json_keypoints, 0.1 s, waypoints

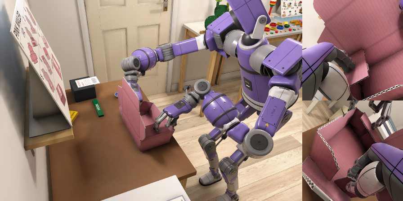R 605 -127 842, 33 3 -94, -8 100 1, 0, tips 15 41 123, 24 54 125, 6 53 124, -10 43 56. L 527 62 871, 37 4 -93, -92 -13 -37, 74, tips 15 -2 124, 24 -90 126, 6 -91 124, -10 -41 66. Base. Camera 892 691 1538, -35 -73 -59, -91 41 2
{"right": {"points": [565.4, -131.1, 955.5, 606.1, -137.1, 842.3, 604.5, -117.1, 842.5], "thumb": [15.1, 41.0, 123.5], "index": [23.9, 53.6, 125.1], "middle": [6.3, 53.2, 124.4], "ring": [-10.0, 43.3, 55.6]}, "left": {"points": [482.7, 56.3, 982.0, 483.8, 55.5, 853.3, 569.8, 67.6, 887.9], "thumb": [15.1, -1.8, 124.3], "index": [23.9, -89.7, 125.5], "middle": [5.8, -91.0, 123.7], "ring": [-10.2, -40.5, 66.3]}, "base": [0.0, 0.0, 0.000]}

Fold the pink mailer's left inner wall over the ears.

{"right": {"points": [566.3, -131.3, 949.1, 605.2, -137.8, 835.4, 603.6, -117.6, 835.5], "thumb": [22.5, 64.0, 112.6], "index": [21.2, 41.6, 119.8], "middle": [4.9, 43.7, 119.8], "ring": [-9.9, 43.4, 55.5]}, "left": {"points": [489.8, 57.8, 968.4, 493.2, 57.9, 842.2, 566.5, 67.7, 868.6], "thumb": [15.3, -7.1, 124.5], "index": [23.9, -80.5, 125.6], "middle": [6.7, -80.2, 125.8], "ring": [-10.2, -40.7, 66.4]}, "base": [-0.1, -0.6, 0.000]}
